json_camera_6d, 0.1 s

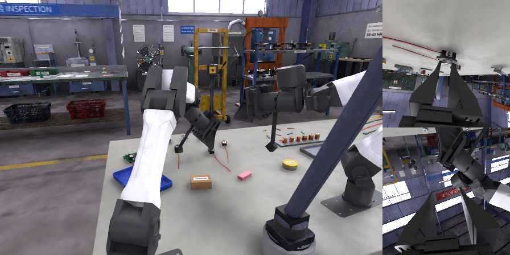R 165 -38 794, -63 -8 78, -77 24 -59, 48. L 72 73 951, 62 56 54, -46 -30 84, 18. Camera 1233, -1 -94 -33
{"right": {"position": [0.165, -0.038, 0.794], "rotation": [0.141, 0.967, 0.211, -0.767, 0.242, -0.594], "gripper": 0.048}, "left": {"position": [0.072, 0.073, 0.951], "rotation": [-0.632, 0.772, -0.071, -0.460, -0.299, 0.836], "gripper": 0.018}}

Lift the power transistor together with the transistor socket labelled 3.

{"right": {"position": [0.165, -0.039, 0.794], "rotation": [0.140, 0.967, 0.212, -0.768, 0.241, -0.594], "gripper": 0.048}, "left": {"position": [0.072, 0.073, 0.949], "rotation": [-0.633, 0.770, -0.079, -0.460, -0.291, 0.839], "gripper": 0.013}}
